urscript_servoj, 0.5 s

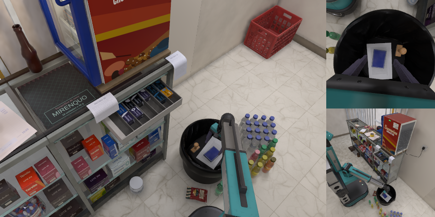R joints 51 65 226 7 -73 37, 475 -478 285, 0 18 -98, 100 0 0, 100. Torso joints 345. Camera 96 337 1786, 43 -41 -80, -66 -75 3
servoj([0.8915, 1.1327, 0.226, 0.1179, -1.2726, 0.6414])
rq_move(56)
set_torso([0.345])

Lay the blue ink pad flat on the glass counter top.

servoj([0.8971, 1.0874, 0.239, 0.0959, -1.1965, 0.6383])
